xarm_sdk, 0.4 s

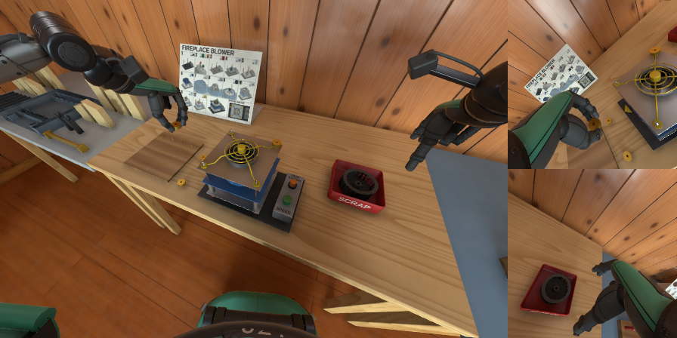R 438 -322 228, 0 0 -100, 82 -57 0, 96, tips 15 -12 123, 23 106 124, 6 106 126, -10 40 66, -22 39 60. L 508 238 226, 2 0 -100, -92 39 -1, 18, tips 15 -30 124, 24 -62 125, 6 -64 125, -10 -43 56, -22 -42 51. Base. Head 4 41. Camera 143 6 479, 65 5 -75, 7 -100 -1
right.set_servo_cartesian([437.5, -322.3, 228.0, -179.9, 0.2, 55.2])
right.set_gripper_position(850)
right.move_thumb(15.4, -12.3, 123.0)
right.move_index(23.4, 106.0, 124.1)
right.move_middle(6.1, 106.2, 125.6)
right.move_ring(-9.9, 40.1, 65.9)
right.move_little(-21.5, 38.7, 59.8)
left.set_servo_cartesian([507.7, 238.4, 225.6, -179.1, 0.6, -112.9])
left.set_gripper_position(161)
left.move_thumb(15.2, -29.8, 124.4)
left.move_index(23.8, -61.7, 125.3)
left.move_middle(6.5, -64.1, 125.0)
left.move_ring(-9.9, -43.3, 55.5)
left.move_little(-21.7, -41.5, 50.6)
base.move(0.0, 0.0, 0.0)
head.move(4.0, 41.1)

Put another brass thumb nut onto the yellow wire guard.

right.set_servo_cartesian([438.0, -322.4, 227.7, -179.9, 0.2, 55.2])
right.move_thumb(15.5, -12.4, 123.2)
right.move_index(23.4, 106.0, 124.2)
right.move_middle(6.0, 106.7, 125.5)
right.move_ring(-9.9, 40.0, 65.9)
right.move_little(-21.3, 38.6, 59.8)
left.set_servo_cartesian([481.8, 208.8, 230.8, -179.5, -0.1, -72.2])
left.set_gripper_position(25)
left.move_thumb(15.9, -42.3, 121.2)
left.move_index(22.9, -56.5, 123.5)
left.move_middle(6.2, -57.7, 122.5)
left.move_ring(-10.0, -42.7, 55.7)
left.move_little(-21.0, -40.7, 51.2)
base.move(0.0, 0.1, 0.0)
